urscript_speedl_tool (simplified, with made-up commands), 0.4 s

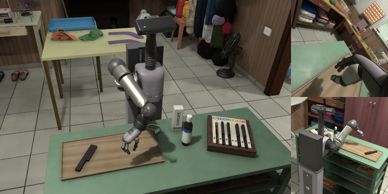R -52 838 826, 0 100 -1, -86 0 -50, 18, tips 12 24 105, 20 55 106, 5 54 105, -8 34 55. Base. Camera 945, 1 55 83, 100 -2 0

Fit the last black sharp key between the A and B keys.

speedl(in_tool([-0.081, 0.262, 0.043, 0.01, 0.00, 1.00]), a=5)
rq_move(199)
set_thumb([0.000, 0.000, 0.000])
set_index([0.000, 0.000, 0.000])
set_middle([0.000, 0.000, 0.000])
set_ring([0.000, 0.000, 0.000])
set_base([0.000, 0.000, 0.000])
